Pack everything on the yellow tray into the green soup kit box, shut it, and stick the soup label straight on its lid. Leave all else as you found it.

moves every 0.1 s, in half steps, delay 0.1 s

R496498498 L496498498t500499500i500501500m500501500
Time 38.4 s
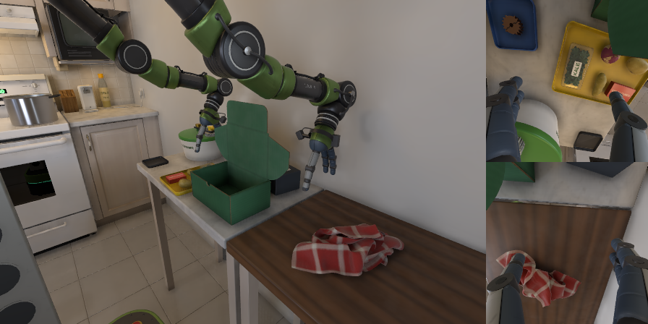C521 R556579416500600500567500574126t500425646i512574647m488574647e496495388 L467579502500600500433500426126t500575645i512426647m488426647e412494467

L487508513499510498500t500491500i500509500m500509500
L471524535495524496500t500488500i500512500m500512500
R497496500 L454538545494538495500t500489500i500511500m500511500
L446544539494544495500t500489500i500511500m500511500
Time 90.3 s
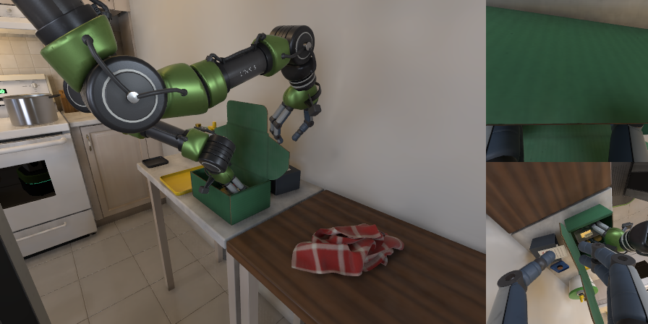C521 R531547414479594526407489464035t500473645i512525647m488525647e457510344 L493598431535585540434492575052t500535645i512466646m488466647e409514412

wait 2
Lt500493499i500505499m500506499
Lt500498500i500502500m500502500
Lt500501500i500499500m500499500
Lt500502500i500498500m500498500
Lt500503500i500496500m500497500
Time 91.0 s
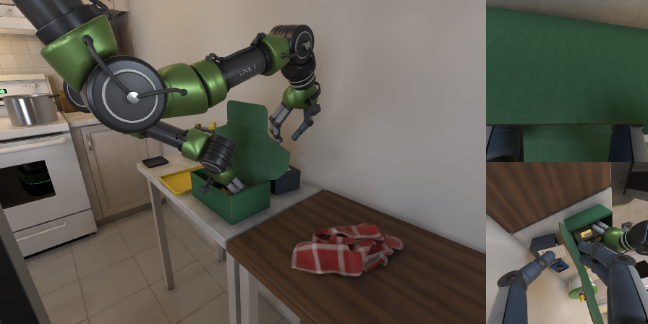C521 R531547414479594526408489464035t500473645i512525647m488525647e457510344 L493598431535585540434492575054t500536646i512465646m488465647e409514412

Lt500504500i500496500m500496500
Lt500506500i500495500m500494500
Li500496500
Lt500503500
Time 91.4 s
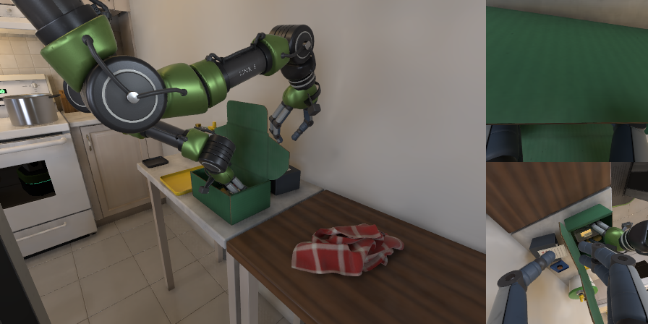C521 R531547414479594526408489464035t500473645i512525647m488525647e457510344 L493598431535585540434492575063t500541646i512461646m488461647e409514412

Lt500501500
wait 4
L497492500
L497454502498502501500
L493416508500506503500
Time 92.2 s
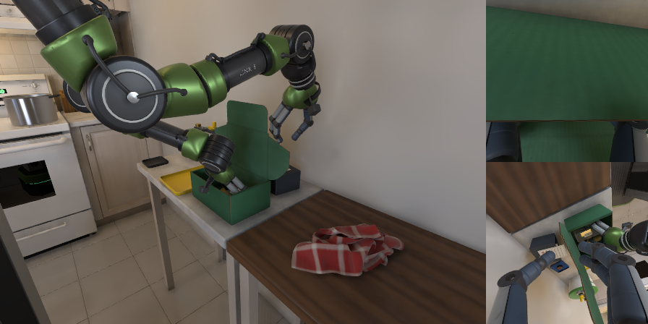C521 R531547414479594526408489464035t500473645i512525647m488525647e457510344 L493598431535585540434492575067t500543646i512459646m488459647e409514412

L481402525496516508500
L467412543495526514500
L458426557493536518500
L455432563493540518500t500496500i500504500m500504500
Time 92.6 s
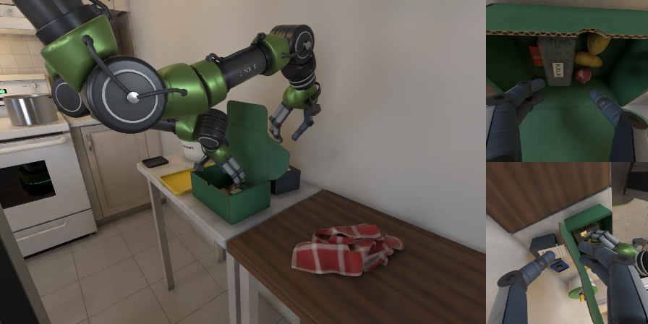C521 R531547414479594526408489464035t500473645i512525647m488525647e457510344 L490583435535587534443491582067t500543646i512459646m488458647e399518415

L456434564493542518500t500488500i500512500m500512500
L458436563495542516500t500488500i500512500
L458436560494542515500t500488500i500512500m500512500
L458436560493542513500t500497500i500502500m500502500
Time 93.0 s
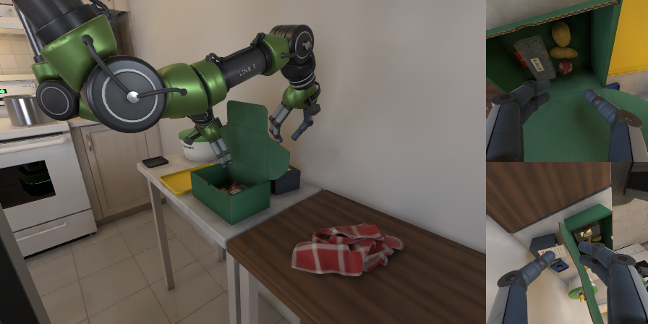C521 R531547414479594526408489464035t500473645i512525647m488525647e457510344 L483572446532592521466490593047t500533646i512469647m488468647e386520418

L459436562493542510500t500494498i500505499m500505499
L459438562493544510500t500499500i500501500m500501500
L459438562492544509500t500495499i500504499m500504499
L462438562490544507500t500499501i500502501m500502501
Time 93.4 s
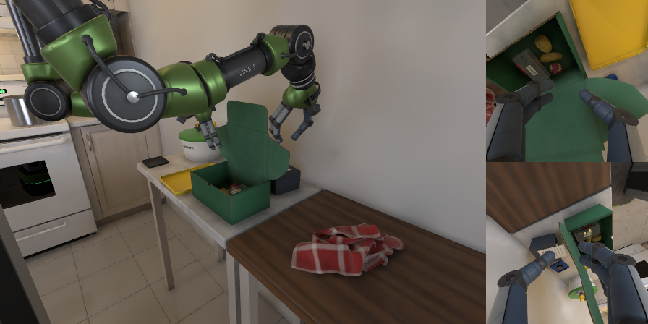C521 R531547414479594526408489464035t500473645i512525647m488525647e457510344 L476561456529595508491494599038t500528645i512473646m488472646e378521419

L465440562491544505500t500498500i500502500m500502500
L470444563491544505500t500501501
L480450563492544503500
L492456565491544502500
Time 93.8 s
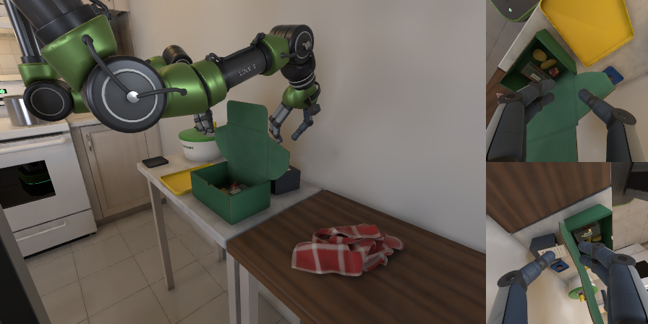C521 R531547414479594526407489464035t500473645i512525647m488525647e457510344 L471551467527596495517501598035t500526645i512475646m488474647e376521419

L506468566490544500500
L517480568487544500500
L524494567488544497500
L528502562488542497500
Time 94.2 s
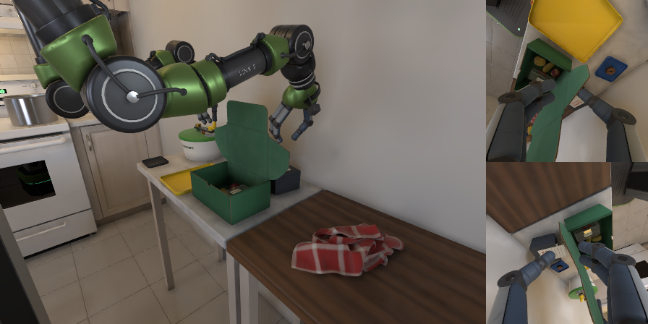C521 R531547414479594526407489464035t500473645i512525647m488525647e457510344 L472546478523596481542507590035t500527646i512475646m488474646e383520424

L520504543492528496500
hold
L501500504499504498500
hold
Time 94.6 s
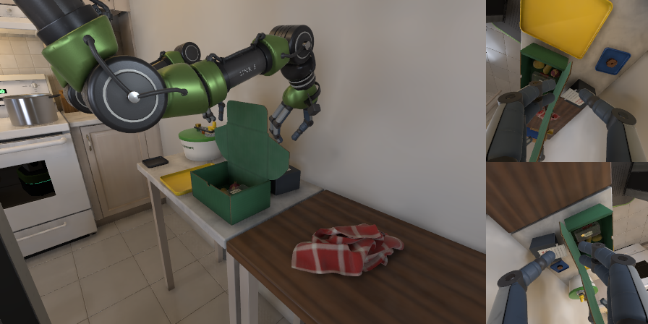C521 R531547415479594526407489464035t500473645i512525647m488525647e457510344 L475547485521594473556511582035t500527646i512475646m488474646e391519431

hold
hold
hold
hold
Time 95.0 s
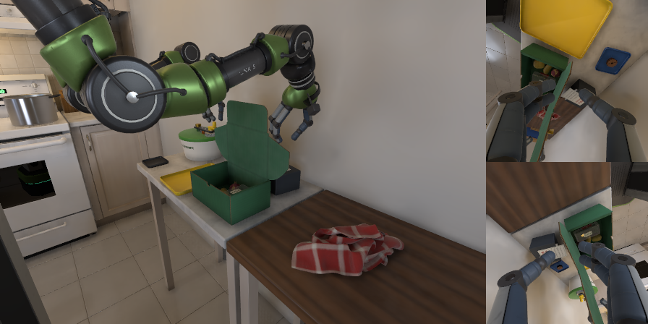C521 R531547414479594526407489464035t500473645i512525647m488525647e457510344 L475547485521594473556511582035t500527646i512475646m488474646e391519431

L499500496
hold
hold
hold
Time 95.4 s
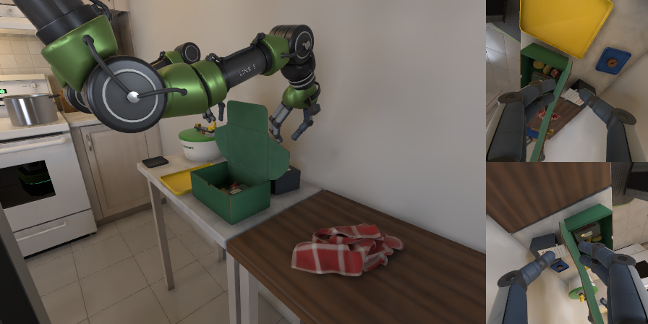C521 R531547414479594526407489464035t500473645i512525647m488525647e457510344 L475547485521594473556511582035t500527646i512475646m488474646e391519431

hold
R497520502 L504516492
R495538506501500502500 L508534484
R493552510 L511548481
R491550512 L511550481
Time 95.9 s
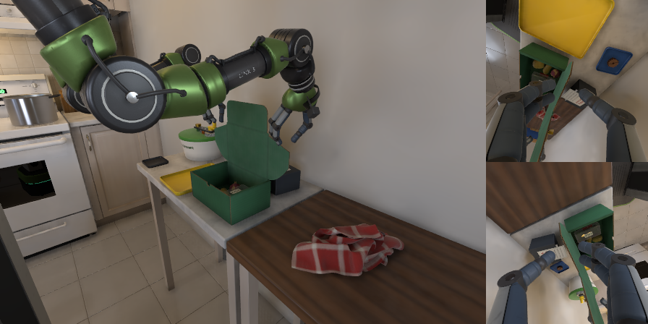C521 R530550415478594526408489463035t500473645i512525647m488525647e457510344 L476550484521594473556511582035t500527646i512475646m488474646e390519431

R489548511502500499500 L509548483
R489544511 L509544485
R490530507 L504530489
hold
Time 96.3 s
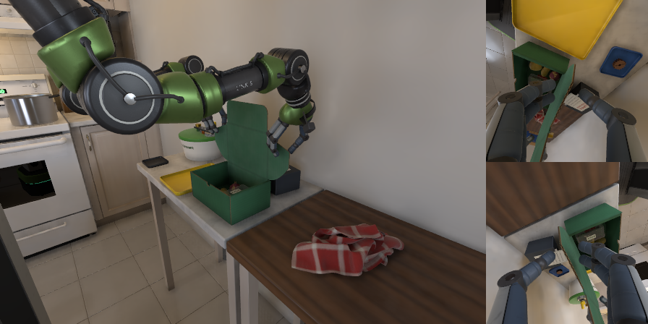C521 R529558417478594527408489463035t500473645i512525647m488525647e456511344 L478558481521594473556511582035t500527646i512475646m488474646e389519429

hold
Rt500504500i500495500m500495500 Lt500495499i500503500m500504500
Rt500505500 Lt500494499i500504500m500505500
Ri500495500m500495500
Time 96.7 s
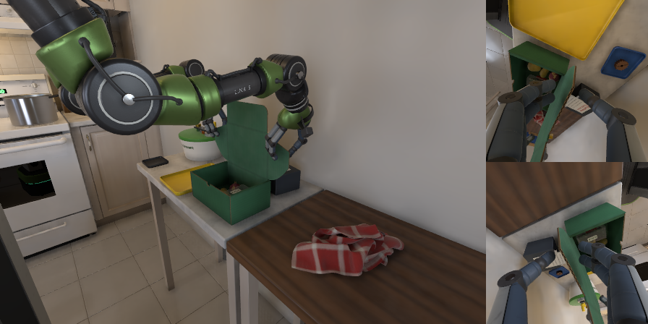C521 R529560418478594527408489463034t500474645i512525647m488525647e455511344 L479561480521594473556511582034t500526646i512475646m488475646e389519429

Rt500505500i500495500m500495500 L499498498t500496500i500504500m500505500
Rt500505500i500495500m500495500 Lt500496500i500504500m500505500
Rt500505500i500495500m500495500 Li500504500m500505500
Rt500505500i500494500m500494500 Lt500496500i500504500m500505500
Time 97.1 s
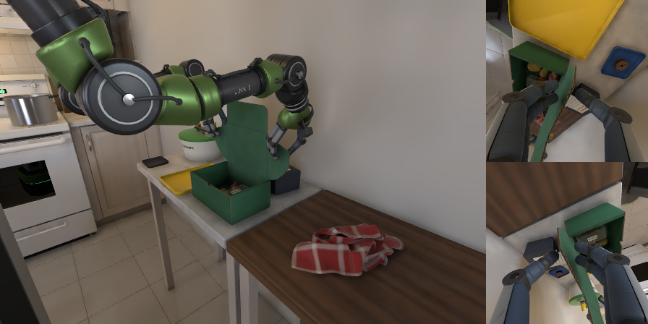C521 R529560418478594527408489463022t500480645i512519647m488519647e455511344 L479560480521594473556511582023t500520645i512480646m488481647e389519429

Rt500505500i500495500m500495500 Lt500496500i500504500m500505500
Rt500505500i500494500m500494500 Lt500496500i500504500m500505500
Rt500505500i500494500m500494500 Lt500496500i500504500m500505500
Rt500505500i500494500m500494500 Lt500496500i500504500m500505500
